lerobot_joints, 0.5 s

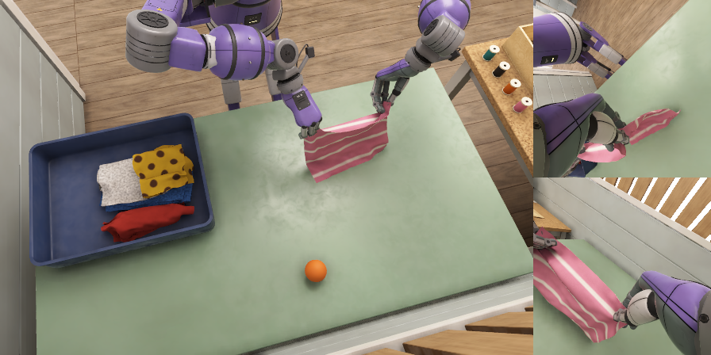R joints 144 20 -113 123 54 -64 106, 468 54 197, 11 11 -99, 96 23 13, 0, tips 19 46 124, 16 56 127, 5 41 122, -13 47 122. L joints 91 75 -50 111 110 -86 -137, 463 271 211, 64 -30 -71, 76 40 52, 0, tips 16 -47 125, 22 -56 127, 3 -47 126, -13 -47 122. Torso joints 406. Base. Camera 897 -183 1040, -36 10 -93, 25 97 1
{"right_j1.pos": 143.7, "right_j2.pos": 19.6, "right_j3.pos": -113.5, "right_j4.pos": 123.4, "right_j5.pos": 53.8, "right_j6.pos": -64.2, "right_j7.pos": 106.1, "right_grip.pos": 0, "right_thumb_x.pos": 19.1, "right_thumb_y.pos": 46.4, "right_thumb_z.pos": 124.2, "right_index_x.pos": 16.1, "right_index_y.pos": 55.7, "right_index_z.pos": 126.5, "right_middle_x.pos": 4.8, "right_middle_y.pos": 40.5, "right_middle_z.pos": 122.1, "right_ring_x.pos": -12.8, "right_ring_y.pos": 46.7, "right_ring_z.pos": 121.9, "left_j1.pos": 91.0, "left_j2.pos": 74.7, "left_j3.pos": -50.3, "left_j4.pos": 110.8, "left_j5.pos": 110.1, "left_j6.pos": -85.8, "left_j7.pos": -136.6, "left_grip.pos": 0, "left_thumb_x.pos": 16.0, "left_thumb_y.pos": -47.3, "left_thumb_z.pos": 124.5, "left_index_x.pos": 22.2, "left_index_y.pos": -56.0, "left_index_z.pos": 126.9, "left_middle_x.pos": 3.2, "left_middle_y.pos": -47.0, "left_middle_z.pos": 125.6, "left_ring_x.pos": -13.0, "left_ring_y.pos": -47.1, "left_ring_z.pos": 121.7, "t1.pos": 405.9, "forward.pos": 0.0, "left.pos": 0.0, "turn_left.pos": 0.0}

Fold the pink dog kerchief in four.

{"right_j1.pos": 143.8, "right_j2.pos": 19.3, "right_j3.pos": -113.6, "right_j4.pos": 126.7, "right_j5.pos": 53.8, "right_j6.pos": -65.7, "right_j7.pos": 109.1, "right_grip.pos": 0, "right_thumb_x.pos": 17.8, "right_thumb_y.pos": 69.3, "right_thumb_z.pos": 113.6, "right_index_x.pos": 19.3, "right_index_y.pos": 37.5, "right_index_z.pos": 119.2, "right_middle_x.pos": 4.6, "right_middle_y.pos": 39.0, "right_middle_z.pos": 121.3, "right_ring_x.pos": -12.8, "right_ring_y.pos": 46.6, "right_ring_z.pos": 121.9, "left_j1.pos": 88.4, "left_j2.pos": 78.8, "left_j3.pos": -50.2, "left_j4.pos": 115.7, "left_j5.pos": 111.2, "left_j6.pos": -82.6, "left_j7.pos": -136.4, "left_grip.pos": 0, "left_thumb_x.pos": 18.3, "left_thumb_y.pos": -73.0, "left_thumb_z.pos": 112.9, "left_index_x.pos": 19.5, "left_index_y.pos": -37.8, "left_index_z.pos": 119.9, "left_middle_x.pos": 4.7, "left_middle_y.pos": -39.5, "left_middle_z.pos": 121.3, "left_ring_x.pos": -13.0, "left_ring_y.pos": -47.0, "left_ring_z.pos": 121.7, "t1.pos": 407.4, "forward.pos": 0.0, "left.pos": 0.0, "turn_left.pos": 0.0}
